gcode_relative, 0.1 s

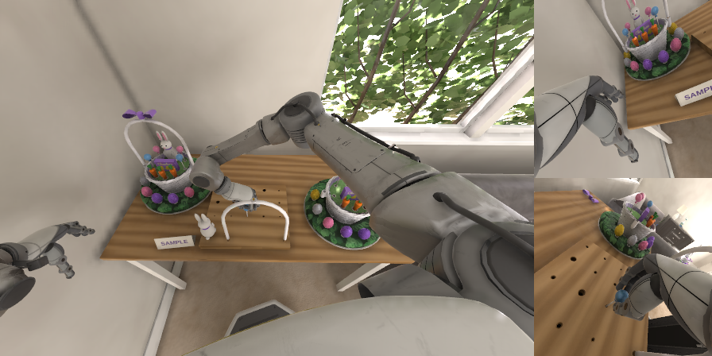R 524 -57 105, 0 0 -100, -34 -94 0, 23, tips 15 30 134, 26 68 135, 7 70 135, -10 44 68. L 465 442 184, 0 0 -100, -100 0 0, 104, tips 9 10 133, 25 -112 135, 6 -113 135, -11 -113 131. Base. Head -17 49. Camera 130 -20 720, 63 -20 -75, -29 -96 0

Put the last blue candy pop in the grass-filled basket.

T1 G91 G1 X-0.3 Y0.3 Z1.2 A0.0 B0.0 C0.0 S8.3
T1 M100 (middle) 0.0 -1.2 -0.3
T1 M100 (ring) 0.0 0.0 -1.8
